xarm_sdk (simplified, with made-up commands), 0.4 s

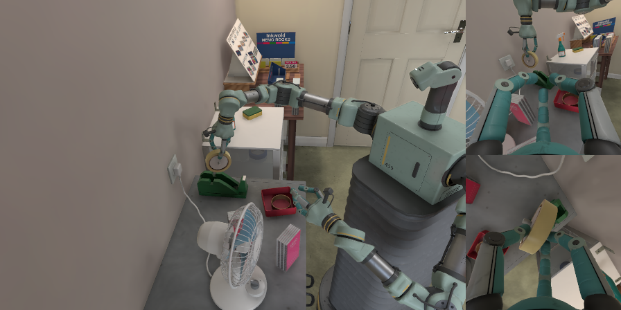R 550 -525 269, 26 -10 -96, -28 -96 2, 24, tips 0 -32 149, 9 10 148, -10 10 148. L 435 -135 290, 6 -100 0, -96 -5 27, 23, tips 0 20 147, 17 -10 147, -17 -10 146. Base. Camera 947 504 1107, -32 -72 -62, -88 46 -8
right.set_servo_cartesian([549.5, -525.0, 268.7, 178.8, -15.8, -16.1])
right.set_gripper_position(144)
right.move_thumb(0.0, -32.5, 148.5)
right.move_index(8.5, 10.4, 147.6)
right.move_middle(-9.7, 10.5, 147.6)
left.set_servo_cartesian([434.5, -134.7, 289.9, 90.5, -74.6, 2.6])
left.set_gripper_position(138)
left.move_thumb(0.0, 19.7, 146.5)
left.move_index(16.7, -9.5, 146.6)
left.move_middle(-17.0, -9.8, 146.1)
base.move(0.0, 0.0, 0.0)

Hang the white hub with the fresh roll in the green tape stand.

right.set_servo_cartesian([561.1, -567.4, 233.5, 178.9, -16.1, -28.7])
right.set_gripper_position(54)
right.move_thumb(0.0, -26.0, 146.8)
right.move_index(7.5, 6.6, 146.6)
right.move_middle(-9.2, 7.4, 146.8)
left.set_servo_cartesian([434.9, -134.7, 290.4, 90.4, -74.6, 2.7])
left.set_gripper_position(136)
left.move_thumb(0.0, 19.0, 146.6)
left.move_index(16.9, -9.5, 146.7)
left.move_middle(-17.0, -9.9, 146.1)
base.move(0.2, 0.1, 0.0)
